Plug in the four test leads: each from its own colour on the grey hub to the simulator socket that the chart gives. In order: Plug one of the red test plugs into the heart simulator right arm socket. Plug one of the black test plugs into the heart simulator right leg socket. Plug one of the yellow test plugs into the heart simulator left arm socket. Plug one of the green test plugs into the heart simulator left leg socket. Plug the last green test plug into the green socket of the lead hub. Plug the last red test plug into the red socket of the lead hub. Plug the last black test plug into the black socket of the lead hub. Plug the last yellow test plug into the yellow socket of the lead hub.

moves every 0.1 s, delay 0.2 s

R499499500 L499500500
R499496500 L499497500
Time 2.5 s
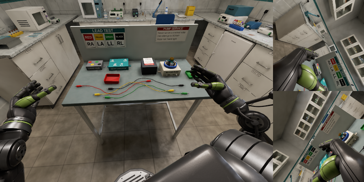C546 R560563332409483537538496592096t515488623i521606624m504606625r487607622l472604602e584622233 L415566319536488593592485463096t515512623i521394624m504394625r487393622l472396602e419627216

R499489500e501491500 L499490500e500491501
R500482500e500482500 L500481500e500482500
R499478500e499478500 L500478500e500478500
R499481501e498480499 L499482501e501480498
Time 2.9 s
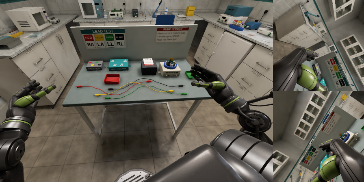C546 R560562332409483537538496592096t515488623i521606624m504606625r487607622l472604602e585623233 L415565319536488593592485463096t515512623i521394624m504394625r487393622l472396602e418628217

R499487501e497485499 L499488501e501485497
Le501493498
hold
R500499499 L499499499
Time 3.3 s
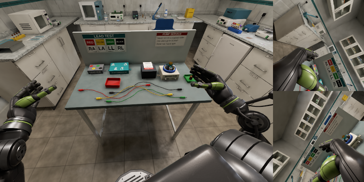C546 R560563332409483537538496592096t515488623i521606624m504606625r487607622l472604602e585622233 L415566319536488593592485462096t515512623i521394624m504394625r487393622l472396602e419628216

hold
hold
B501500498
B505498491
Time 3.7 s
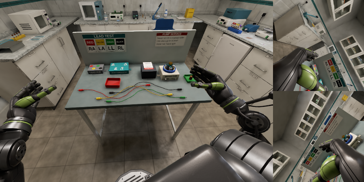C546 R560563332409483537539496592096t515488623i521606624m504606625r487607622l472604602e584622233 L415566319536488593592485463096t515512623i521394624m504394625r487393622l472396602e419627216

B511495480
B518492467
B524489456
B529486447
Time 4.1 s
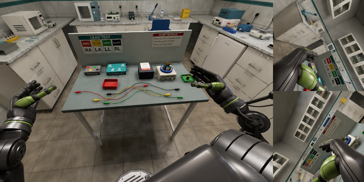C546 R560563333409483537539496592096t515488623i521606624m504606625r487607622l472604602e584622234 L415566319536488593592485462096t515512623i521394624m504394625r487393622l472396602e419627216

B533483438
B536482432
B538481427
B540480424
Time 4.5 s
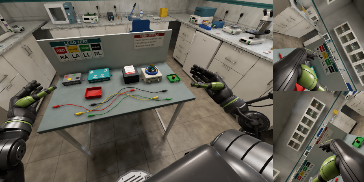C546 R560563332409483537539496592096t515488623i521606624m504606625r487607622l472604602e585622233 L415566319536488593591485462096t515512623i521394624m504394625r487393622l472396602e419627212

B540479423
B539479425
B538480428
B536483433
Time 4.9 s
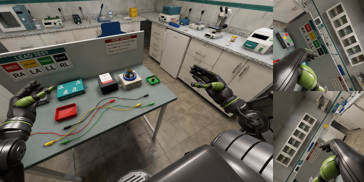C546 R560563332409483537539496592096t515488623i521606624m504606625r487607622l472604602e585622233 L415566319536488593591485462096t515512623i521394624m504394625r487393622l472396602e420627211

B532485440
B527487448
L500499497 B522489459
B516492470
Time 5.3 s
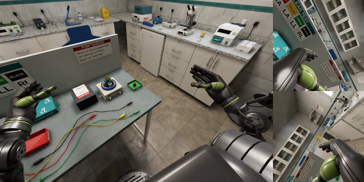C546 R560563332409483537538496592096t515488623i521606624m504606625r487607622l472604602e585622232 L415566319536489593591485463096t515512623i521394624m504394625r487393622l472396602e419627212

B510495481
hold
hold
B500500500
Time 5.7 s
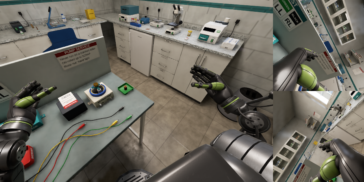C546 R560563332409483537538496592096t515488623i521606624m504606625r487607622l472604602e584622232 L415566318536489593592485463096t515512623i521394624m504394625r487393622l472396602e419627215

Lm500502500
Li498500500m500519499r500511501l500502501
Li496500500m500544485r500542494l502524507
Li495500500m502555462r502563467l506554496
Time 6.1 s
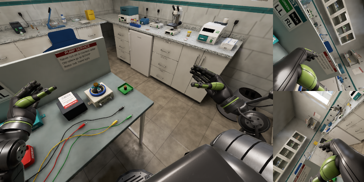C546 R560563332409483537538496592096t515488623i521606624m504606625r487607622l472604602e585622233 L415566319536488593592485463096t515512623i521394624m504396625r487394622l472396602e419627217

Lm502540457r503550448l507560468
Li498500500m502517470l505538455
Ll501511465
Lm500501494l500500486
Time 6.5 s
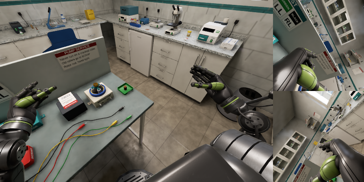C546 R560563332409483537538496592096t515488623i521606624m504606625r487607622l472604602e584622233 L415566319536488593592485463072t515512623i516396624m506455585r490460580l478459586e419627216

Lt500499500i500501500m500500495r500499495l500499494
L500499500498501502500t500488501i500511501
L500499498494502504500t500485501i500513501
L499499497489503508500t500487499i500515495
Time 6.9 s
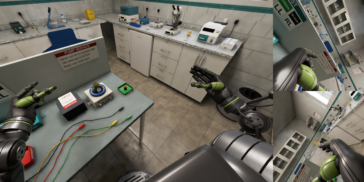C546 R560563332409483537538496592096t515488623i521606624m504606625r487607622l472604602e584622233 L415566319536489593591485462070t515511623i515396624m506457575r490460568l478462561e419627216

L499499496485505511500t500489493i500514487
L500500496483506513500t500487484i500513483
L500502496483506514500t501490485i501510489
L501505496482506513500t501490489i501510495
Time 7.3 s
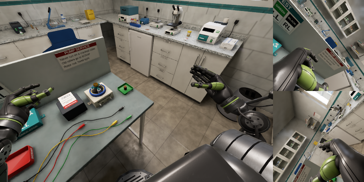C546 R560563332409483537538496592096t515488623i521606624m504606625r487607622l472604602e584622233 L416567317542511590591490459040t515492620i516418616m506457574r490460566l479461560e408621217

L501507496482506513500t501489496i501509499e470470507
L501511497482506514500t501493499i501505500
L501515497482506514500t500497500i500503500
L502520497482506513500
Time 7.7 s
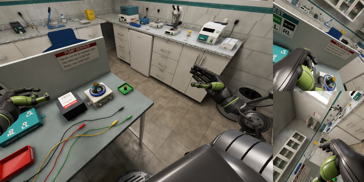C546 R560563332409483537538496592096t515488623i521606624m504606625r487607622l472604602e585622233 L416571315543542580588497453019t517478607i517431608m506457574r490460566l479461560e394609220

L502524498483506513500i500501500
L502530498484506512500
L502536498484505512500t500499499i500503499m500500499r500500499l500499499
L502541498485505511500t500498500i500501500m500499500r499500500
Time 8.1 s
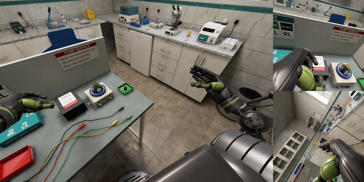C546 R560563332409483537539496592096t515488623i521606624m504606625r487607622l472604602e585622233 L417582313538569561584501446017t517477607i517432608m506457574r490460566l479461560e387601223

L502543498486505511500t500497499i500503499m500500499r500500499
L502545498486504511500t501498500i500499500m500500501r500500501l501500501
L502545498486504510500
L503544499487505510500e503503502
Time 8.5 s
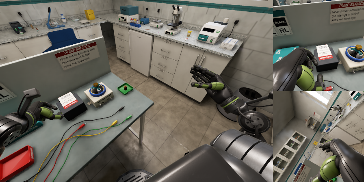C546 R560563332409483537539496592096t515488623i521606624m504606625r487607622l472604602e585622233 L417601312529587541579502439014t517474606i517434607m506456573r490460566l478461559e387601222

L502542499487504510500
L501534499489503508500r500500499
L502525499492503506500
L501515499495502504500
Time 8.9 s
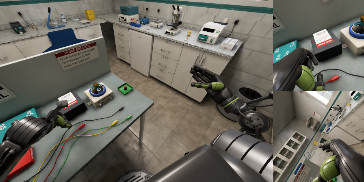C546 R560563332409483537538496592096t515488623i521606624m504606625r487607622l472604602e585622233 L418621310517596521575501434014t518474606i517433608m506457574r490460567l479461560e389603224

hold
L500500499
L500499499500500500500
hold
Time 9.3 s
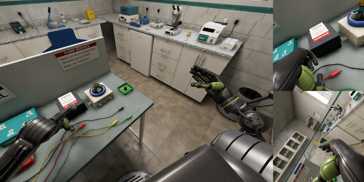C546 R560563332409483537538496592096t515488623i521606624m504606625r487607622l472604602e585622233 L418626310513598514574500433014t518474606i517433608m506457574r490460566l479461560e390604225

L502504501500499500500
L506512503500498500500
L509520504500497500500
L511525504500497500500
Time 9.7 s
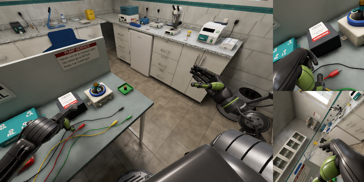C546 R560563332409483537538496592096t515488623i521606624m504606625r487607622l472604602e585622233 L419628310513598514575500433014t518474606i517432608m506457574r490460566l479461560e391605225

L510526504500497500500
L508522503500497500500
L506518502
L503513501e503503500
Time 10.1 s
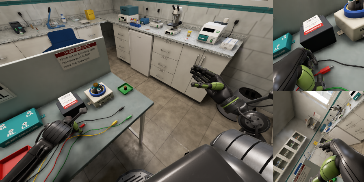C546 R560563332409483537539496592096t515488623i521606624m504606625r487607622l472604602e584622233 L423638312512598515577500437014t518474606i517432608m506457574r490460566l479461560e396610226

L501508500t500499500i500501500e500500499
L501508499t500496501i500504501e500501499
hold
Li500504501
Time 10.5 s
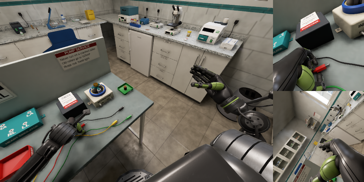C546 R560563332409483537539496592096t515488623i521606624m504606625r487607622l472604602e584622233 L424642313512598516578500437013t517473605i517433607m506457574r490460566l479461560e397611227

Lt501497501i501504501
Li501504501
Lt500502501i500504501
L499508500499500500500i500504501
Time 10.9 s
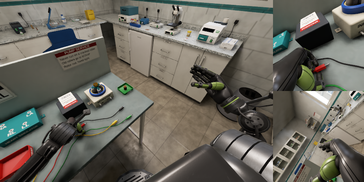C546 R560563332409483537539496592096t515488623i521606624m504606625r487607622l472604602e584622233 L424641313512598516578500437008t517470605i518437607m506457574r490460566l479461560e397611227

Li500504501
Li500504500
Li500504500
Li500504500
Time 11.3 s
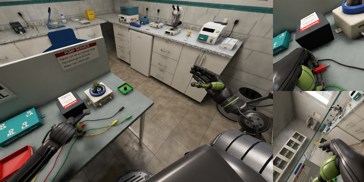C546 R560563332409483537538496592096t515488623i521606624m504606625r487607622l472604602e584622233 L424641314512598516578501438008t517472605i518440607m506457574r490460566l479461560e397611227

Li500504501
Li500504501
Li500504501
Lt500498500i500502499l500500499
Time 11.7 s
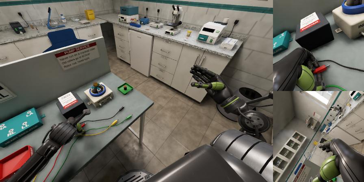C546 R560563332409483537538496592096t515488623i521606624m504606625r487607622l472604602e584622233 L424641314512598516578501438007t517472605i519443607m506457574r490460566l479461560e397611227

Lt501493499i501506497m500500497r500500498l500500497
Lt501489497i502509495r500500497
Lt501489497i502510495m500500497r500500497l501500497
Lt501490496i502511494m500500497r500500497
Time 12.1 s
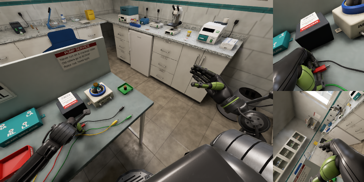C546 R560563332409483537538496592096t515488623i521606624m504606625r487607622l472604602e584622233 L424641313512598516578501438003t518469605i519445607m506457573r490460565l479461558e397611227

Li502512495m500500497r500500497l501500498
Lt501491496m500500497r500500497l500500498
Lt501491496m500500497r500500497l500500498
hold
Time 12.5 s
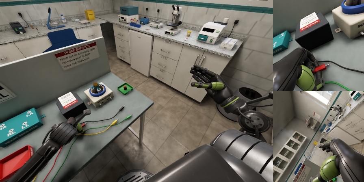C546 R560563332409483537538496592096t515488623i521606624m504606625r487607622l472604602e584622233 L424641313512598516578501437001t518466605i519444607m506457569r490460561l479461555e397611227

L498500499t501492496m500500497r500499497l500499498
L498488499499500500500i502511495m500500497
L496473499500501501500l500499498
L494461498500503503500t500495497i501509496m500499498r499499499
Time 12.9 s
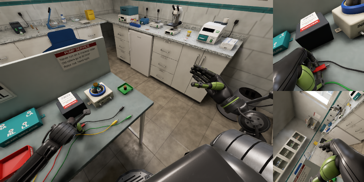C546 R560563332409483537538496592096t515488623i521606624m504606625r487607622l472604602e584622233 L424641313512598515578500437001t518466606i519444608m506456566r490460558l479460553e397611227

L490454496500506505500t500498498i501507498l500499499
L486447495500509507500m500499500r500498500l500499500e481474509
L479452494500513511500e477470501
L471464491500517515500m500500501e474470485
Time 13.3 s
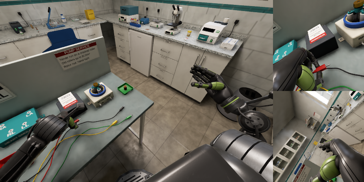C546 R560563332409483537538496592096t515488623i521606624m504606625r487607622l472604602e585622233 L421623312507599515574505432002t518467607i518444609m506456563r490459557l478459551e394606230

L465478490500520518500t500497498
L463490490500521519500m500500501l501500501
L460498492500521518500
L456500494500521518500t500496497i502508496
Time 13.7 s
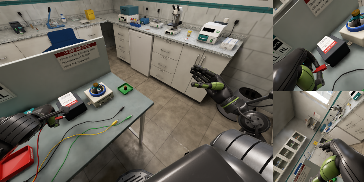C546 R560563332409483537538496592096t515488623i521606624m504606625r487607622l472604602e585622233 L407610308487598515551520416003t518467607i518444609m506455564r490457557l478458552e383594224

L453500497501521518500t500495496i502509495m500500499l500500499
L451500499501521518500t500494496r499500499
L450499500500520517500t500493496i501510494
L449500500500520517500t501492496
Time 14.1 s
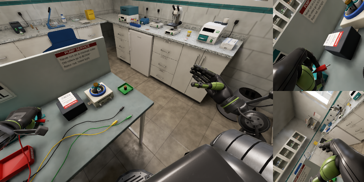C546 R560563332409483537538496592096t515488623i521606624m504606625r487607622l472604602e585622233 L390610306469593521520528406003t518467607i519444609m506455564r490457557l479458552e376582205

L448500501501520517500
L448500502501520517500
L455499503501517515500
L466498503501513512500e498488499
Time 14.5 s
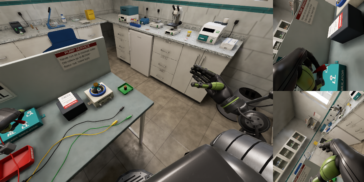C546 R560563332409483537538496592096t515488623i521606624m504606625r487607622l472604602e585622233 L364610307453581534479527406002t518467607i518445609m506455563r490457556l478458551e374571194

L474499502500510510500t500494496i502509495m500499499e498490502
L476500502500509509500i502508496
L477501502500509508500t500497497i501506497
L476501502500509508500m500501501r500500501l500500501
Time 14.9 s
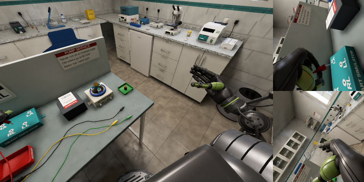C546 R560563332409483537538496592096t515488623i521606624m504606625r487607622l472604602e585622233 L350610308447573543460523411002t518467607i519445609m506455563r490457556l478458551e374566193

L476501503500510509500m500501502
L477501503500510509500e502519509
L476503504500510509500e503525513
L468506506500513512500e504528524
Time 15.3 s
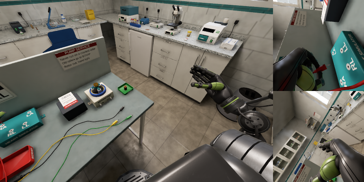C546 R560563332409483537538496592096t515488623i521606624m504606625r487607622l472604602e585622233 L338610309445566551444516419003t518467607i518444609m506456564r490457557l478458552e373567196

L462508509500516515500e505527538
L469511510500514513500
L480512510500510509500
L491506506499505506500i501507497m500500501
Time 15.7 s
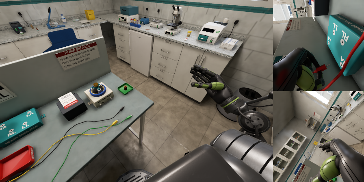C546 R560563332409483537539496592096t515488623i521606624m504606625r487607622l472604602e585622233 L324613313446556563427505432003t518467607i518444609m506456564r490457557l478458552e375579207

L498500502
L500498499500500501500l501501500
hold
hold
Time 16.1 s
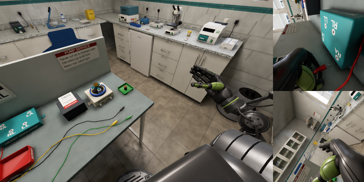C546 R560563332409483537538496592096t515488623i521606624m504606625r487607622l472604602e585622233 L320616315447553566422500438002t518467607i518444609m506456565r490457557l478458552e376582216

hold
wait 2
L502498499
hold
L501498500
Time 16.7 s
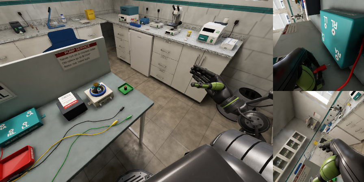C546 R560563332409483537538496592096t515488623i521606624m504606625r487607622l472604602e585622233 L320616315447553566422500438002t518467607i518444609m506456565r490457557l478459552e376582217

hold
hold
L507504502499500501500
L511509504499500502500
L508512503
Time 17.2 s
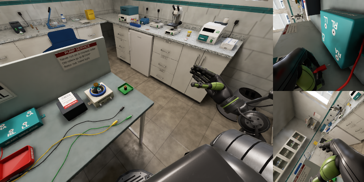C546 R560563332409483537538496592096t515488623i521606624m504606625r487607622l472604602e585622233 L320615315447553566422500438002t518467607i518444609m506456565r490457557l478459552e376582216

L503511501
L501510500
L501508499499500500500
hold
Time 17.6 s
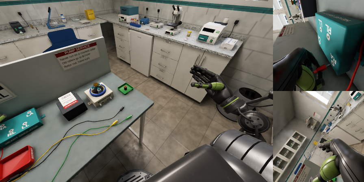C546 R560563332409483537538496592096t515488623i521606624m504606625r487607622l472604602e585622233 L323621316446552566422498438002t518467607i518444609m506456565r490457557l478459552e377584216

L502500498
L503499497
L504499496
L505499495
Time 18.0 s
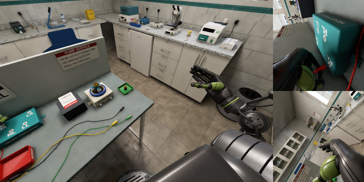C546 R560563332409483537538496592096t515488623i521606624m504606625r487607622l472604602e585622233 L323623315446553565422498438002t518467607i518444609m506456565r490457557l478459552e378585216

L505499496
L503500497
L501502499
hold
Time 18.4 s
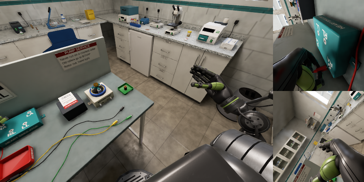C546 R560563332409483537538496592096t515488623i521606624m504606625r487607622l472604602e585622233 L325623314446553565422498438002t518467607i518444609m506456565r490457557l478459552e377585213

Lt500496498i501508496
Lt501495497i502509495m500500499l500499500
Li502510495r500500499l500499499
Lt501492496i502512494
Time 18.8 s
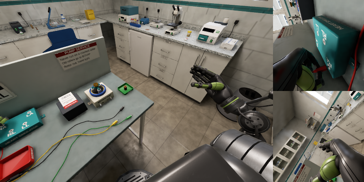C546 R560563332409483537538496592096t515488623i521606624m504606625r487607622l472604602e585622233 L325623314446553566422498438002t517467607i518444609m506456565r490457557l478459552e377585212

L501501499t501488493i503515491
Lt501486492i503516489m500499499
L500502499t502486492
L500503500i503516490r500499499
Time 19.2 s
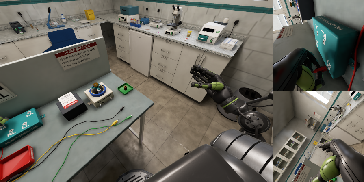C546 R560563332409483537538496592096t515488623i521606624m504606625r487607622l472604602e585622233 L325623314446553566422498438002t517467607i519445609m506456564r490458557l478458551e377585212

L500504500
L500504499
hold
hold
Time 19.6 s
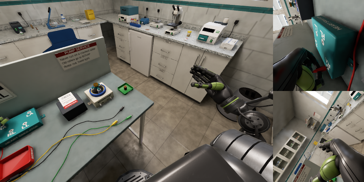C546 R560563332409483537538496592096t515488623i521606624m504606625r487607622l472604602e585622233 L324624314446553566422498438002t517467607i519445609m506455563r490457556l478458551e377586213

Lt503483490i504518488
Lt504476483i506525480
L500504499t504474482i506525479
Li507526479
L501504499t505474482
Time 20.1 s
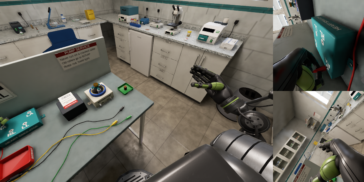C546 R560563332409483537538496592096t515488623i521606624m504606625r487607622l472604602e585622233 L324624314446553566422498438002t517467607i519445609m506455563r490457556l478458551e377586213

hold
L500506499
L499508499
L499509498
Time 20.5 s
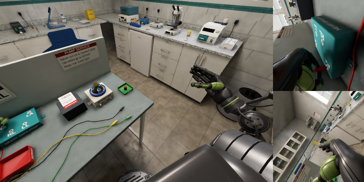C546 R560563332409483537538496592096t515488623i521606624m504606625r487607622l472604602e585622233 L324624314446553566422498437001t517466607i518445609m506455563r490457556l478458551e377586213

L499512498
L499512499
L499513498
L499513498
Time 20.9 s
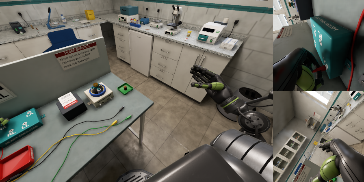C546 R560563332409483537538496592096t515488623i521606624m504606625r487607622l472604602e584622233 L324625314446552566422498437001t517465606i518444609m506455563r490457556l478458551e378587214

L499512498
L500508499
L501504500
L501500500
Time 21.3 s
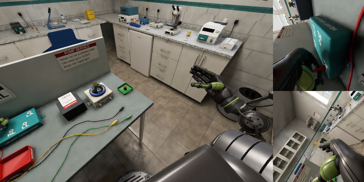C546 R560563332409483537538496592096t515488623i521606624m504606625r487607622l472604602e584622233 L323626314446552566422499437001t517465606i518444609m506455563r490457556l478458551e377587214

L501497500
L501497500
hold
hold
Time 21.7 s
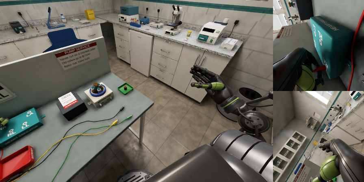C546 R560563332409483537538496592096t515488623i521606624m504606625r487607622l472604602e585622233 L324625314446553565422498438001t518465607i518444609m506455563r490457556l478458551e378586213

hold
Lt502481489i505521486
Lt500493496i501508496
Lt500501500i500499500
Lt500503500i500497500
Lt500505501i500496499
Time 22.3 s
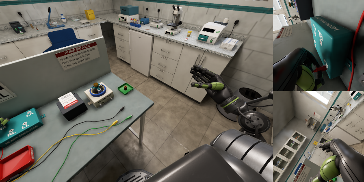C546 R560563332409483537538496592096t515488623i521606624m504606625r487607622l472604602e585622233 L325625314446553566422498438002t518466607i518444609m506455563r490457556l478458551e378586213

Lt499511499i499488498m500501505r500502503l501502502
Lt499509499m500500506r500501503l500501503
Lt499502499i499494499m500500506r500502506l501502506
Lt500497500m500500505r500501504
